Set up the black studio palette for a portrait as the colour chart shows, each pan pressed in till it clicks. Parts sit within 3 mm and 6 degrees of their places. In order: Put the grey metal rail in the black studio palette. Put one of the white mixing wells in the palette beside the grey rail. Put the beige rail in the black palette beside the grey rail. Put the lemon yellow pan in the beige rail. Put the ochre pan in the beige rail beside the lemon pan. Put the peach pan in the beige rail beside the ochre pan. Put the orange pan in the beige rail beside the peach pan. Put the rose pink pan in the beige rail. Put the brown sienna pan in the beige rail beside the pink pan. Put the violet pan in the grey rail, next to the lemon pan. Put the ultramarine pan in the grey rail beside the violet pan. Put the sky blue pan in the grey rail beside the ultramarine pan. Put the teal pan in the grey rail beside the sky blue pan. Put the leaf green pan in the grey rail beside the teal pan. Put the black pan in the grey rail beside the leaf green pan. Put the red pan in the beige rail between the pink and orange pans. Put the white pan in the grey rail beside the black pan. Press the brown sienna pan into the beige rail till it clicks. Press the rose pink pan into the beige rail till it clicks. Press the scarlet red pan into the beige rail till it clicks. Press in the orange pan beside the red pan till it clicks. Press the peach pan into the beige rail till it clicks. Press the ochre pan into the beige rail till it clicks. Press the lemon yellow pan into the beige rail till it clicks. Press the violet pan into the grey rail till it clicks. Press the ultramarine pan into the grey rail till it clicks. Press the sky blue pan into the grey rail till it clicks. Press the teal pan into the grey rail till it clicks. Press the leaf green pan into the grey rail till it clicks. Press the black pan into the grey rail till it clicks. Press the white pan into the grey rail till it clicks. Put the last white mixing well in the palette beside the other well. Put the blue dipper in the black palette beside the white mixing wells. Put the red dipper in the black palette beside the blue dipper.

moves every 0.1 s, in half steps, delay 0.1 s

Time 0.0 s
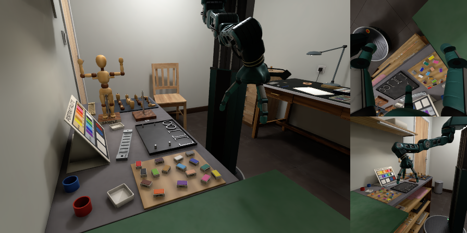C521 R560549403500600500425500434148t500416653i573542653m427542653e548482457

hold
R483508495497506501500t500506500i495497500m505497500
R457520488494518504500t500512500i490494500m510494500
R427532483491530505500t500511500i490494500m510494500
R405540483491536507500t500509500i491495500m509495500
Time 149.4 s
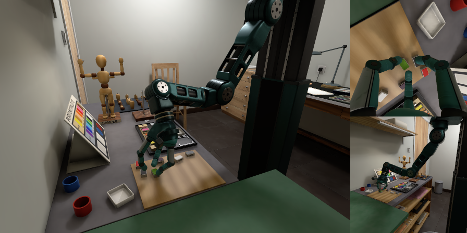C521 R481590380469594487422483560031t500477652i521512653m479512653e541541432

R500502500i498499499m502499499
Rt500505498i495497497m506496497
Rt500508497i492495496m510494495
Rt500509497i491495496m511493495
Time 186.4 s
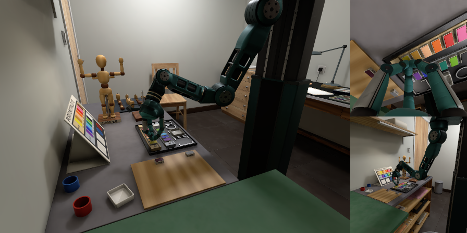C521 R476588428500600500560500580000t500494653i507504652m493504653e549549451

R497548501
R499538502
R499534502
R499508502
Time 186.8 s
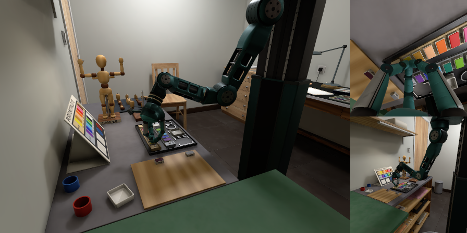C521 R476590427498600499560502580000t500495652i507504652m493504652e550549451

R499484502
R499478502
hold
hold
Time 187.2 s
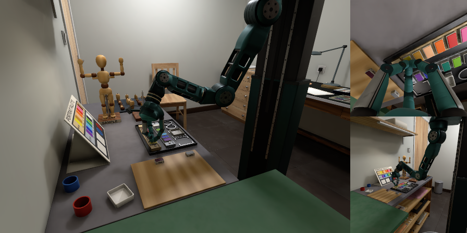C521 R475588427501600500560500580000t500494653i507504652m493504653e549549451

hold
R524500510
R551502522
R570502530
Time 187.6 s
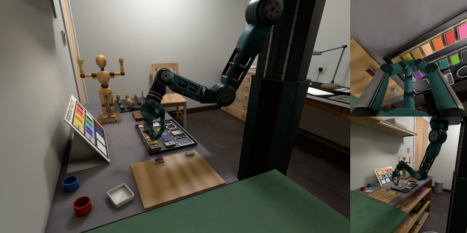C521 R479588429500600500560500580000t500494653i507504652m493504653e554551452

R570500530t500505498i496498498m505497497
R544504519
R517514507t500505497m504497497
R498534499t500505497
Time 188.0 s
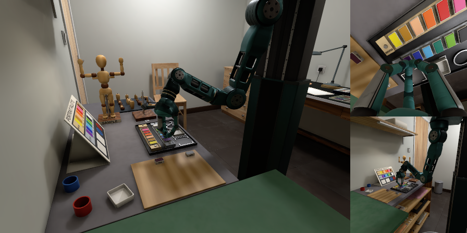C521 R491588434500600500560500580000t500494653i508504653m493504653e563553454

R498546499
R502536501t500504498i496498498
R502530501t500507497i493496496m508495496
R502506501t500510495i489494493m512493493
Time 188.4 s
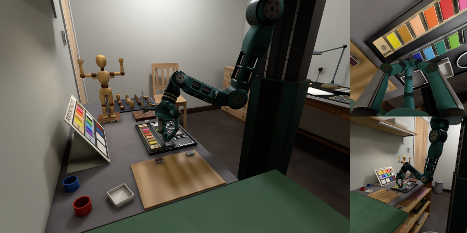C521 R490590433498600499560502580000t500494652i507504652m493504652e563553454

R500482504
R490478524
R483484543i489494494m512493493
R488500536
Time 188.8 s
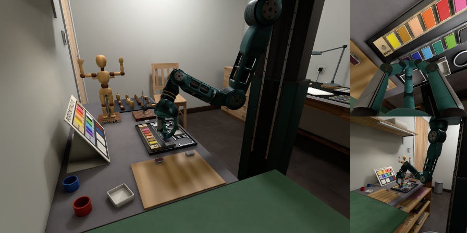C521 R489588436500600500560500580000t500494652i507504652m493504652e561553455

R494512515
R497532501t500511495
R499544497m512493493
R502536501t500507497i493496496m508495496
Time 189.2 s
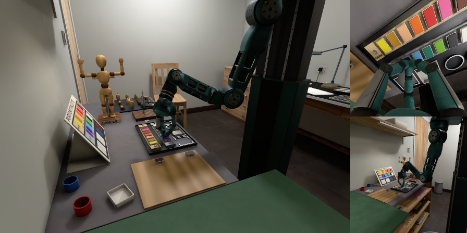C521 R487590440500600500560500580000t500495652i507504652m493504652e561553455

R502530501t500509496i490494494m511493494
R500506500t500510495i489494493m512493493
R498482504
R490478522i489494494m512493493
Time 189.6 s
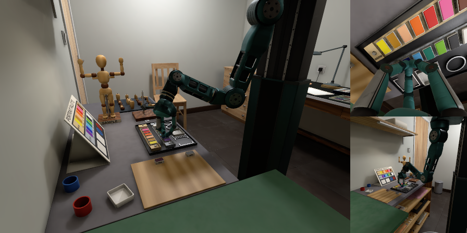C521 R487590440500600500560500580000t500494653i507504652m493504652e560553455

R484484541
R490500537
R495512517
R497532501
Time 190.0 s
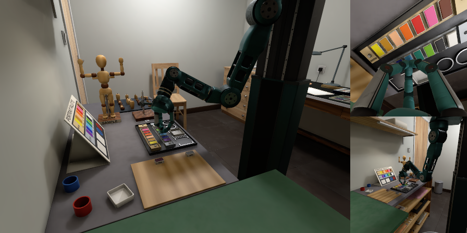C521 R485588446500600500560500580000t500494653i507504652m493504652e558552457

R499546497
R503536499t500507497i492496496m509495496
R503530499t500509496i490494494m512493494
R503508499t500510495i489494493m512493493
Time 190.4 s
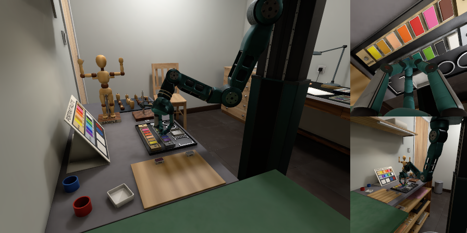C521 R485590446498600499560502580000t500495652i507504652m493504652e558552457

R501484503
R492478523
R483482543
R488500536
